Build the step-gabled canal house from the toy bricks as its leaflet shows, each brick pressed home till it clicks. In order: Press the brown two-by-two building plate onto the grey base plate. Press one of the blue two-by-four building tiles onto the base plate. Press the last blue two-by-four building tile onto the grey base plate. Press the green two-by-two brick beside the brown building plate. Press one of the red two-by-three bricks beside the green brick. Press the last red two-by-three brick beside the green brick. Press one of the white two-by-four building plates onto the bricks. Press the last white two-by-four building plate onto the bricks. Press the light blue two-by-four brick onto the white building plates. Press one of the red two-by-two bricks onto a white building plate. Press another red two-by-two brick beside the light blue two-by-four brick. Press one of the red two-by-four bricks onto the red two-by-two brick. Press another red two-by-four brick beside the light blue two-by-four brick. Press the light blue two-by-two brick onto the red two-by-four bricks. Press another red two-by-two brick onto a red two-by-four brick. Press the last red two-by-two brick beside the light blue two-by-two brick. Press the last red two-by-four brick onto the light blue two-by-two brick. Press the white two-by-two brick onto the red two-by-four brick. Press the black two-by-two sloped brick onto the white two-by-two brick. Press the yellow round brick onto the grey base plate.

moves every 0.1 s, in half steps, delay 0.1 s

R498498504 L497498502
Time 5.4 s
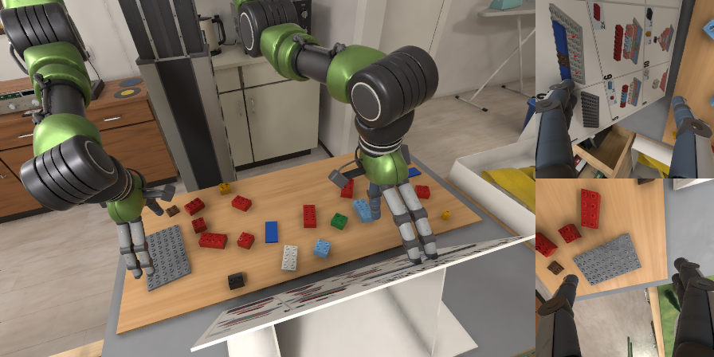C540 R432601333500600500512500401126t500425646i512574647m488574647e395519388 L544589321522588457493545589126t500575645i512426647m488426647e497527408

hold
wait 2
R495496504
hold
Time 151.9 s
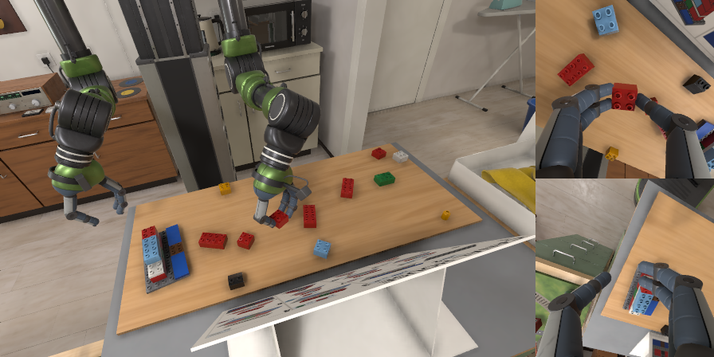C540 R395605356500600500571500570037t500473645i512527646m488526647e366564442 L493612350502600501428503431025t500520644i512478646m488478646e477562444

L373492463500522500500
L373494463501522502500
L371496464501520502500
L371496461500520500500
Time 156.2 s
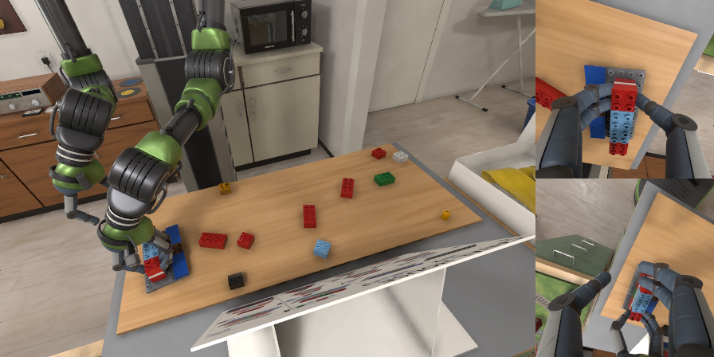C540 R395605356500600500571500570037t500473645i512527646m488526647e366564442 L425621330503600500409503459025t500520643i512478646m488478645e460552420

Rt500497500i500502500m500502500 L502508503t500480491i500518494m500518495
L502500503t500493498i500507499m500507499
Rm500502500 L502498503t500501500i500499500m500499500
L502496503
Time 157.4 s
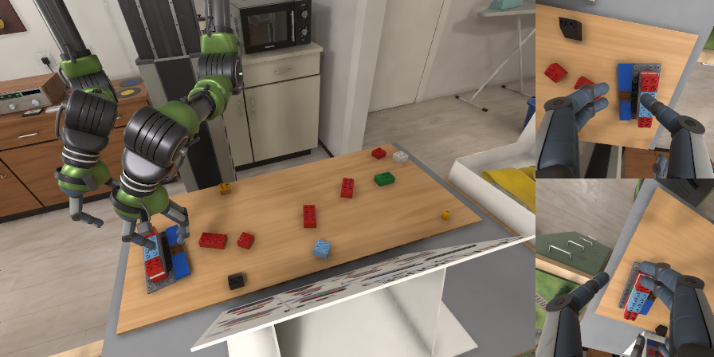C540 R402606355500600500566500576042t500470645i512529646m488529647e368563440 L442604337502600500405502470044t500530645i512470647m488470646e467557428

R614512492499462498500 L623494551501520502500
R623514491499460498500 L623502551500520500500
R627516490500460500500 L620510550502520499500
R627518490500462500500 L620514550502518499500
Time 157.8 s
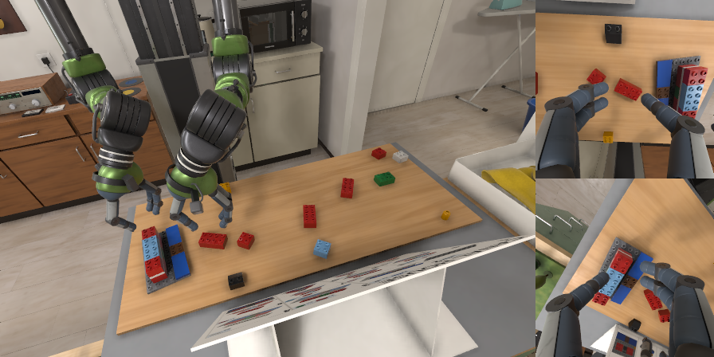C540 R423608353500600500546500589042t500470645i512529646m488529647e375562434 L464604345501600500402501481044t500531645i512470647m488470646e473559434

R626520491499462498500 L619518549501516502500
R623526491499464498500 L620522550501514502500
R611530492499468498500 L619524549498514501500
R595534494499474498500 L617526550496514498500
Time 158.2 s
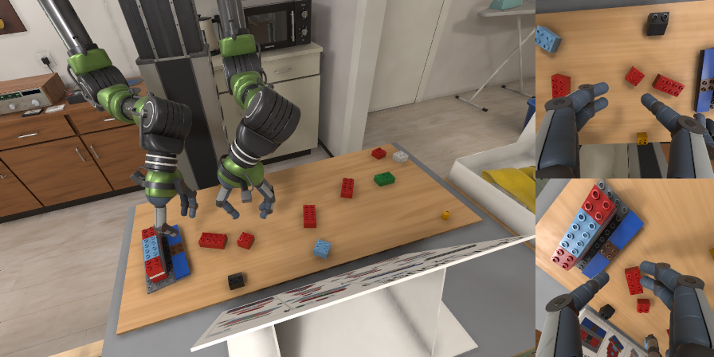C540 R444613351499600500526500597042t500470645i512529646m488529647e386558427 L485608354500600500400500491044t500531645i512470647m488470646e478560438

R568536497500482497500 L615530551495512496500
R542534499500490497500 L613534551494512495500
R520524500 L603536545495510496500
R506510501499498498500 L590534538499508498500
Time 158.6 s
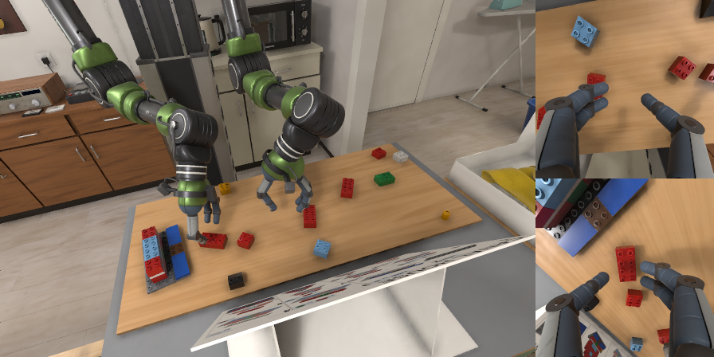C540 R454618350500600500518500598042t500470645i512529646m488529647e392555425 L503613361501600496400501497044t500531645i512470647m488470646e481561441

L569530529506506501500
L547526520510506503500
L526518511
hold
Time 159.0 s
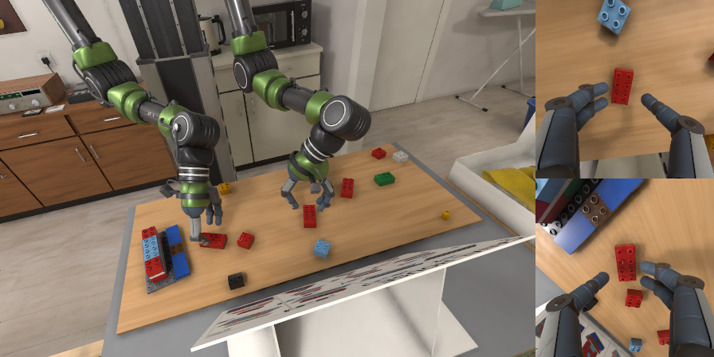C540 R454619350500600500517500599042t500470645i512529646m488529647e392555424 L515619366500600499400500502044t500531645i512470647m488470646e486560440

hold
hold
hold
L497498502
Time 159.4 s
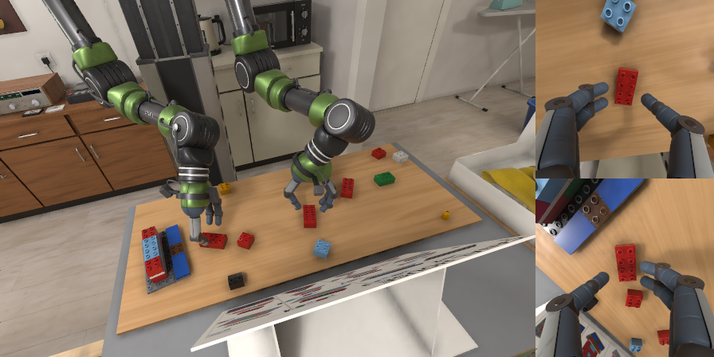C540 R454619350500600500517500599042t500470645i512529646m488529647e392555424 L516620366500600500400500502044t500531645i512470647m488470646e487559439

hold
L496498501
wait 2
L497498502
hold
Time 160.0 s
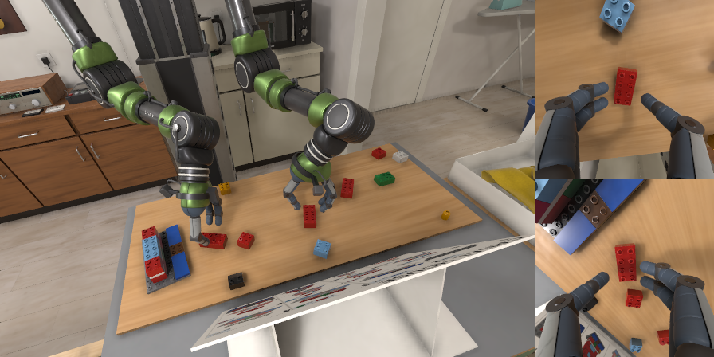C540 R454619350500600500517500599042t500470645i512529646m488529647e392555424 L515620366500600500400500502044t500531645i512470647m488470646e487559439

hold
R496520505 L497504502493500498500
R493540508 L496512505489500496500
R493550508 L496528505496498498500
R496544505t500504500i500496500m500496500 L498538504506498501500
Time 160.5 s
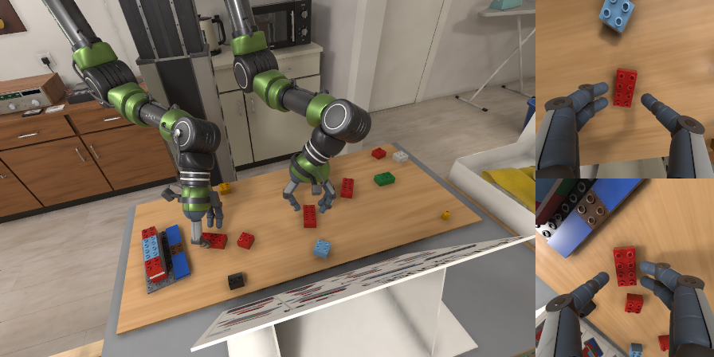C540 R454625351500600500517500599042t500470645i512529646m488529647e392555424 L515622367501600496400501502044t500531645i512470647m488470646e485560441

R498528501t500511500i500489500m500489500 L498540501
R498514501t500507498i500495499m500494499 L498534501506500501500
Rt500502500i500498500m500498500 L498520501
Rt500505499i500496499m500495499 L497508502
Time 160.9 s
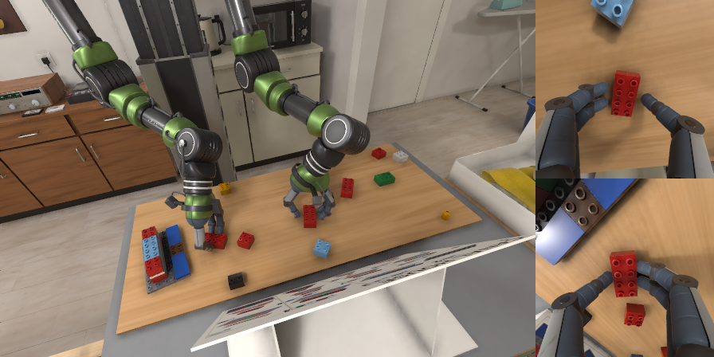C540 R454629351500600500517500599030t500476645i512523646m488523646e393554424 L515628367500600500400500501044t500531645i512470647m488470646e487559439

Rt500517494i500486496m500486495
Rt500528487i500478492m500477491 Lt500496500i500505500m500504500
Rt500529486i500476491m500476491 Lt500488500i500512500m500512500
Rm500476491 L498500501
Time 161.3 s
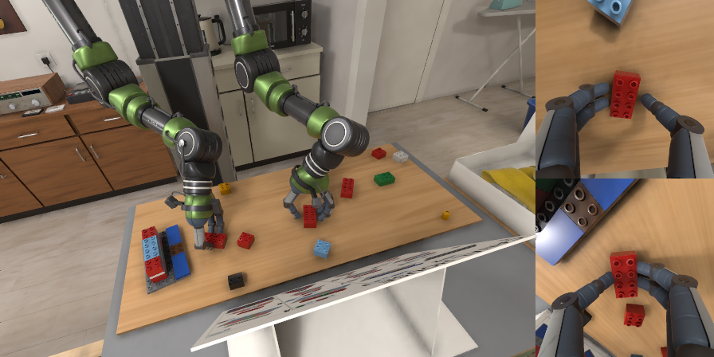C540 R454629351500600500517500599025t500479644i512522646m488522646e392554424 L515629367500600500400500501041t500529645i512472647m488472646e487559439

Lt500493498i500507498m500506499
R498498501 Lt500483493i500514495m500513495
Lt500473487i500522491m500522492
L498498501t500471486i500523491m500523491
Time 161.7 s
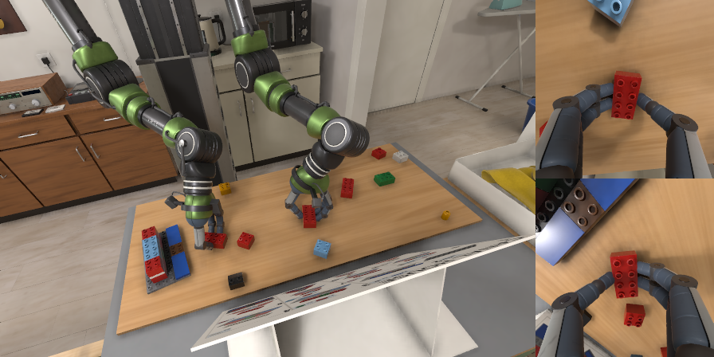C540 R454629351500600500517500599025t500479644i512522646m488522646e392554424 L515629367500600500400500501026t500522644i512479646m488478646e487559439

Li500524491m500524491
Li500524490
hold
R498496501
R494478499500504500500
R490460497500508500500
